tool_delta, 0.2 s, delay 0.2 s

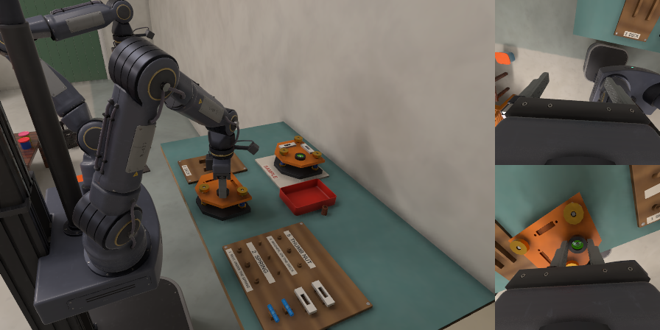R -61 592 787, 0 100 1, 4 1 -100, 37. L -398 387 1140, 0 100 0, 49 0 -87, 110. Base. Camera 663, 1 54 84, 100 -2 0

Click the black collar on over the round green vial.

R500501512500500500490 L500500500 B500500500
